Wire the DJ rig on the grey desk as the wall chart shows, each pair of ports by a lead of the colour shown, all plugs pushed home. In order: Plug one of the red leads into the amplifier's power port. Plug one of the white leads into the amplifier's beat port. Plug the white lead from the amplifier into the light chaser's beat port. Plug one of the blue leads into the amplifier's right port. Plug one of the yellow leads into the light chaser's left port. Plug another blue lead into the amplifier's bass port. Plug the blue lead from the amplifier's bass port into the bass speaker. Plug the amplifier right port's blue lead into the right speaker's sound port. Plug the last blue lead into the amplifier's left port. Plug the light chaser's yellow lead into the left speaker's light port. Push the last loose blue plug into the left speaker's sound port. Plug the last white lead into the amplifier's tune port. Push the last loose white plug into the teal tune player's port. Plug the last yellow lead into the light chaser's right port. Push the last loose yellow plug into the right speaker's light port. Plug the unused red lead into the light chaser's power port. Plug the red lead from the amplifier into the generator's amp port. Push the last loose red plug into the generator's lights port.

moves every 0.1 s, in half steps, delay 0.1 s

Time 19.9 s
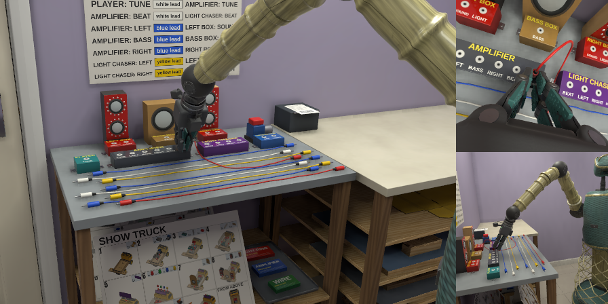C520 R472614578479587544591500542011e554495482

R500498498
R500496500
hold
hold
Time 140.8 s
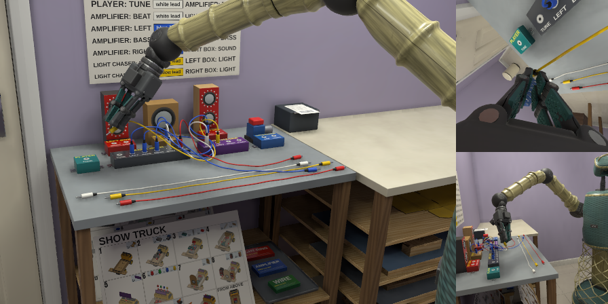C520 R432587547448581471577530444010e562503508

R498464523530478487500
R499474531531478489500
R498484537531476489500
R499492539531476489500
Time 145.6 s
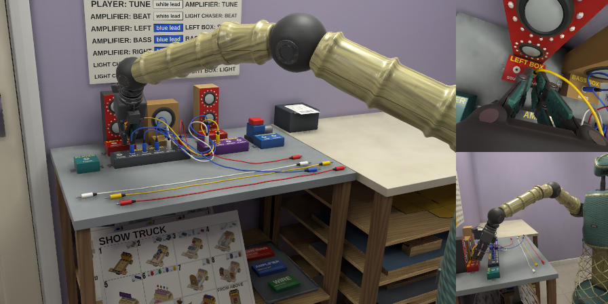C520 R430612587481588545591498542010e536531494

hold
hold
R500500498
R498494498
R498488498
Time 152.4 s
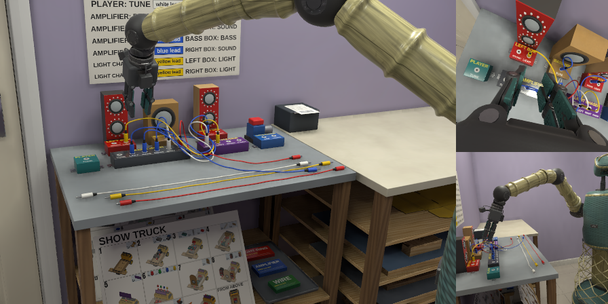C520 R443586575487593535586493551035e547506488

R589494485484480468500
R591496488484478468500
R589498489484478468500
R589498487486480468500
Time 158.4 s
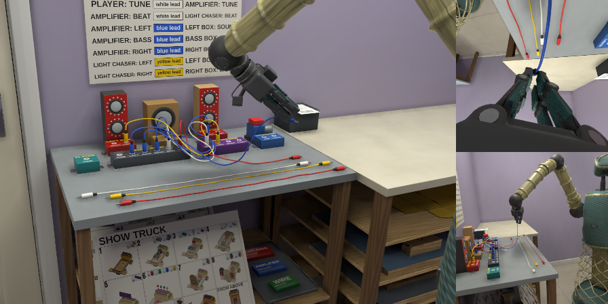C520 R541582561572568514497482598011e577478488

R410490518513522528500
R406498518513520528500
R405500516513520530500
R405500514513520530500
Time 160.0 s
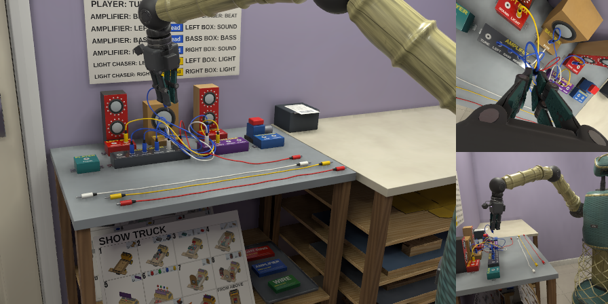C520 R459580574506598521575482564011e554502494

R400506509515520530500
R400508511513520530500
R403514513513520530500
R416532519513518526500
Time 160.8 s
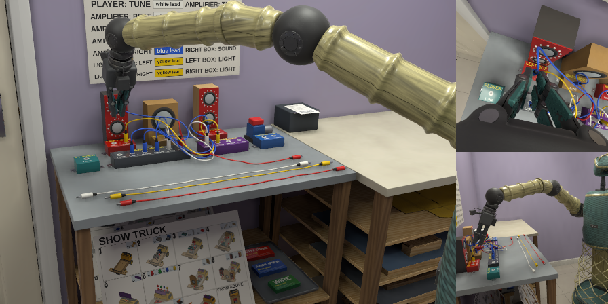C520 R425591581481591538591502542011e538527494

R488542512
R493522505
hold
hold
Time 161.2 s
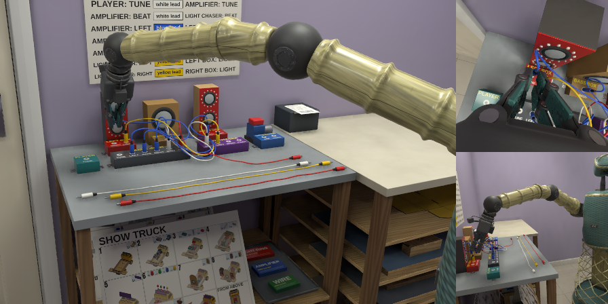C520 R422598583480590538591503542011e536535497

R502500500
hold
R502502502
R502516502
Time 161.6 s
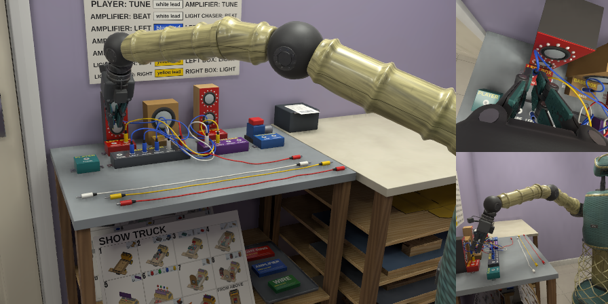C520 R423599583480590538591503542011e536535497

R500530500
R500540500
R502536500
R502528500
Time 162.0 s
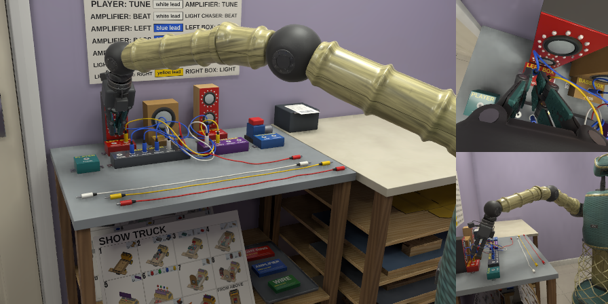C520 R423605583480590538591503542011e535536497

R498518498
R498514498
R500510498
R502508500
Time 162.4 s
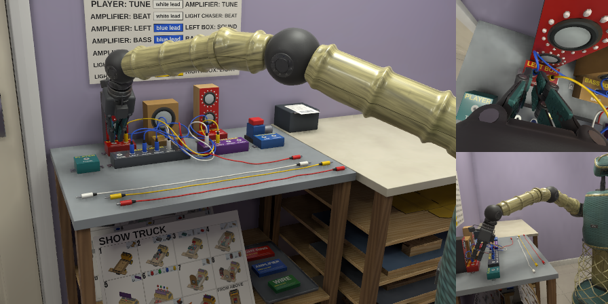C520 R423610583480590538591503542011e535538497

R500508500
R500508500
hold
hold
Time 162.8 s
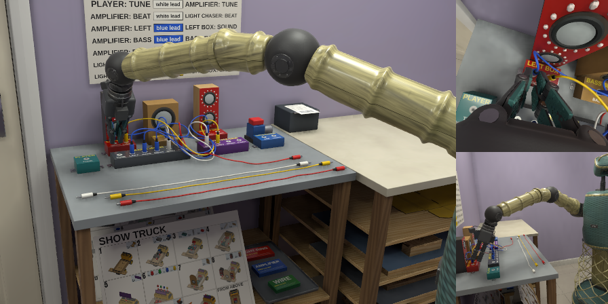C520 R423611583479590538591503542011e534538497

hold
R502512500
R502520500
R502526500
R502528502
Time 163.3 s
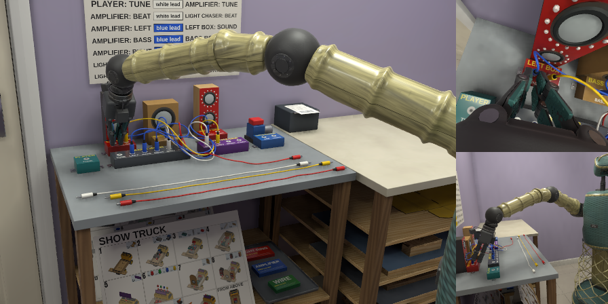C520 R423612583479590539591503542011e534538497

hold
hold
R502510502
R502500500
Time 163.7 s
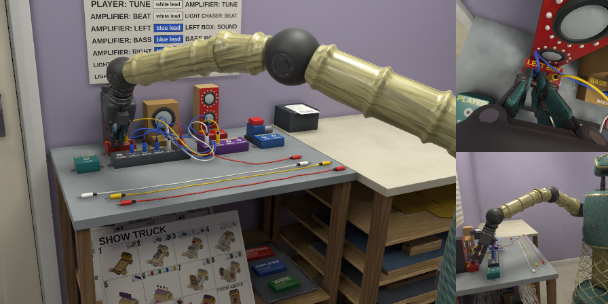C520 R423613583478589539591503542011e534538496

R502498500
hold
R502498500
hold
R502498500500502498512
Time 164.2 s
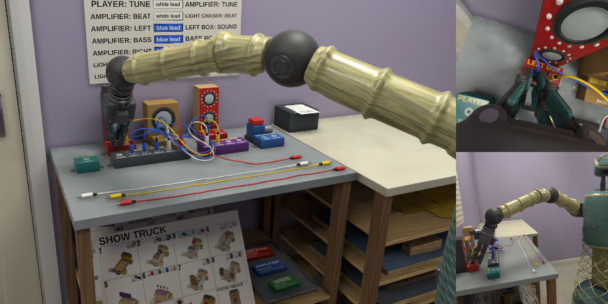C520 R423613583479590538591503542011e534539497

hold
hold
R500498498
R499496496
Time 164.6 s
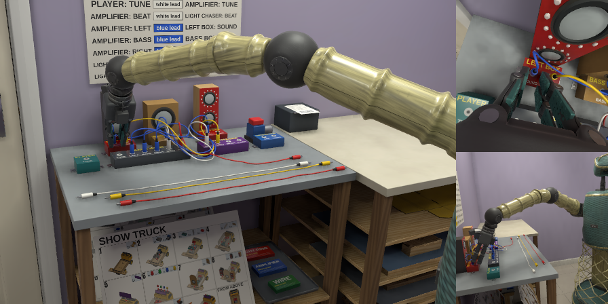C520 R423613583480590538591502541023e534540497

R503482491
R507464485
R513450480502498500500
R517448481504500499500
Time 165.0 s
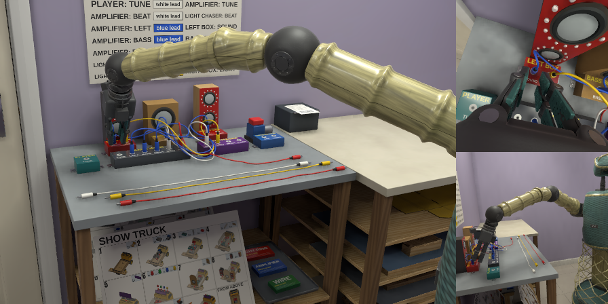C520 R424610582480590538591502541023e535535495

R532462495504500499500
R542482509504500499497
R536508522504500499500
R519532527504500497500
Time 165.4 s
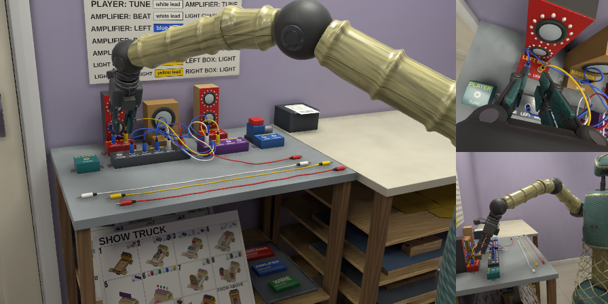C520 R430602580480589541591501542022e538522491

R500546526
R494544521
R495534515
R496522513
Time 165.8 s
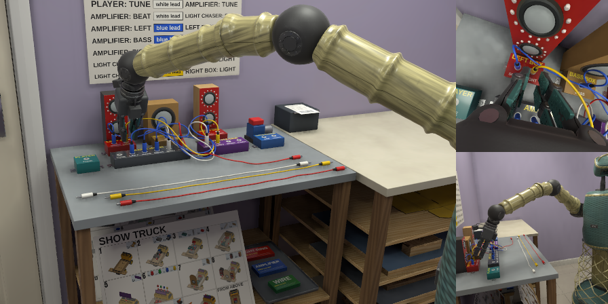C520 R431610586481589542591499542020e537527494

R497512507
R500504502
hold
R499498496
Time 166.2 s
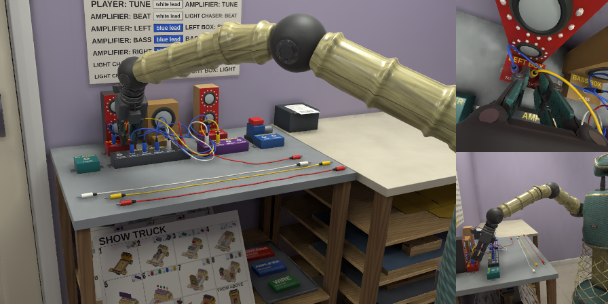C520 R431613588481589542591499542020e537531496

hold
hold
R498500500
R498500500500500500480
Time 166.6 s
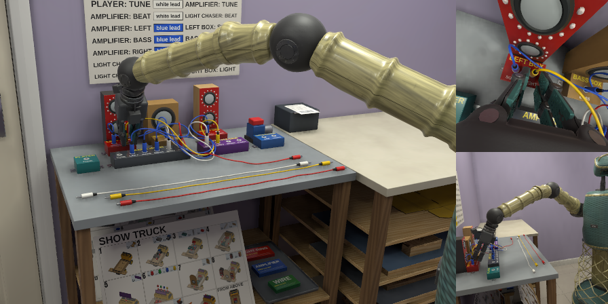C520 R431613587481589542591499542020e537531495

R498500498
hold
R500498498
hold
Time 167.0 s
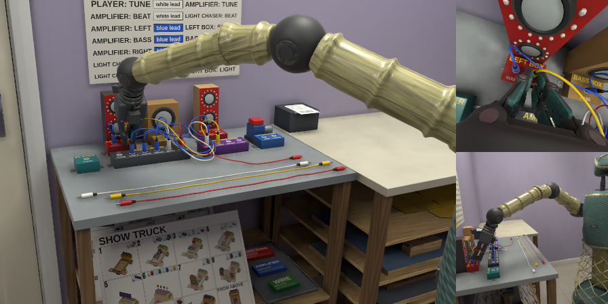C520 R430613587481589542591499542010e536531495

hold
R500506498
R500512498
R500518498
R500522500
hold
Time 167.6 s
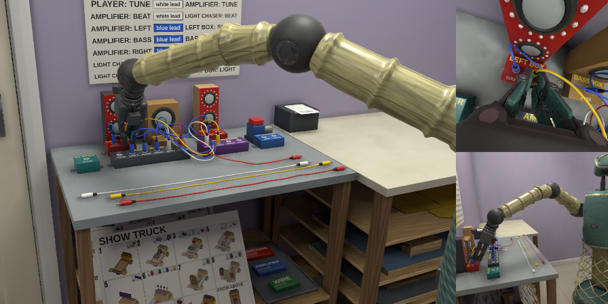C520 R430614587480588544591499542010e536531495

R500518500
R500508500
R500498500
hold
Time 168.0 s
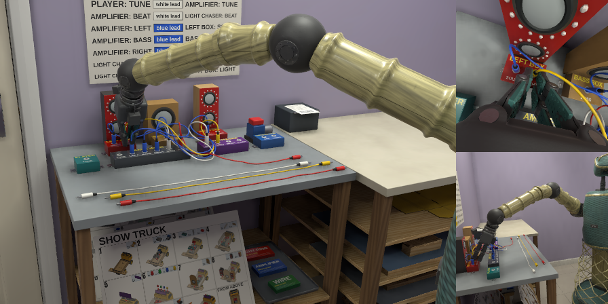C520 R430614587481588543591499542010e536531495

hold
R502498500500500502513
hold
hold
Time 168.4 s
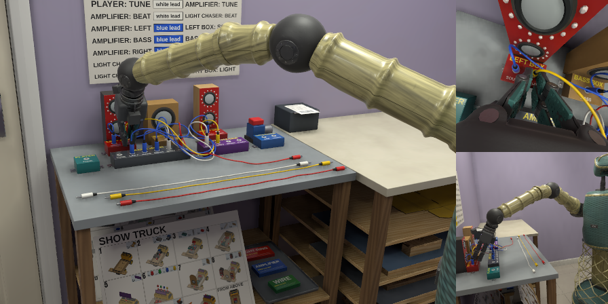C520 R431614587480588542591500542015e537531495

R500498500
R500496498
R505480491
R509460480
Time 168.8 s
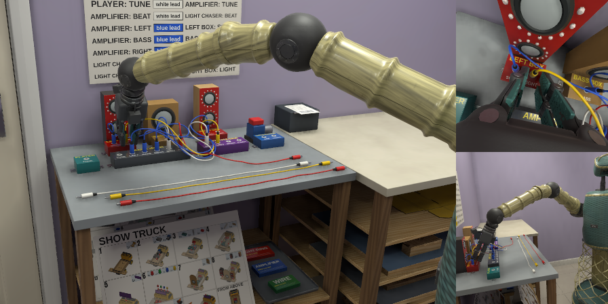C520 R431613587480588542591500542024e537530495

R513436469
R516426463498502498500
R516424463490508502500
R512430463479516506511
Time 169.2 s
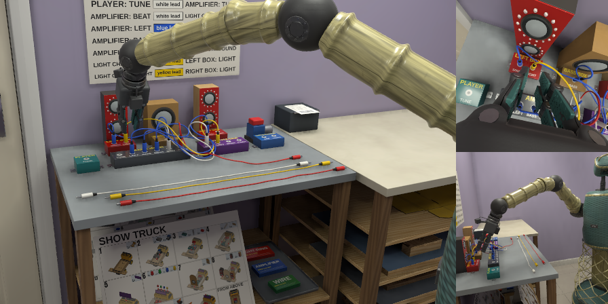C520 R434599580481589542591501541024e540519490

R506440464473520509500
R499450462471520509500
R496464456469522509500
R494472452469522509500
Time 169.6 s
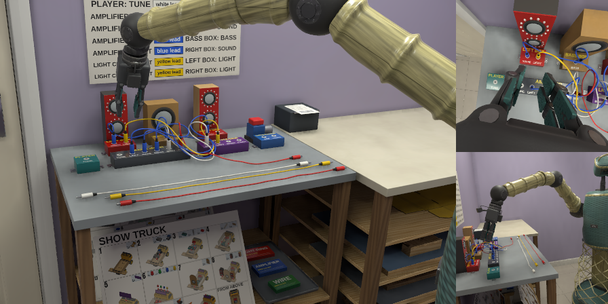C520 R435587572480594527596513526035e544512490

R493480450469522511500
R493488450469522511500
R493494450467522510500
R493498450469520509500
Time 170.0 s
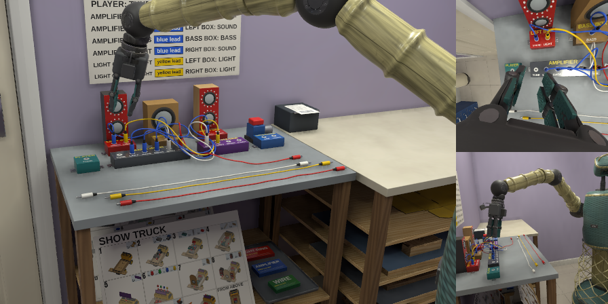C520 R433583561475596509597524505035e547508491

R493500450469520511500
R493498448469522511500
R491498451469522509500
R494502452469520509500
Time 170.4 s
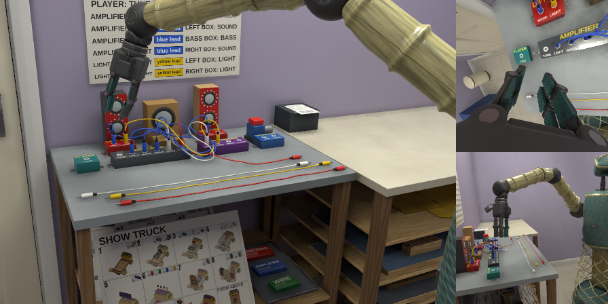C520 R432582550468595493594530484035e551505493

R494502452469520511500
R496498452469522511500
R496500452469522511500
R496502452469520511500
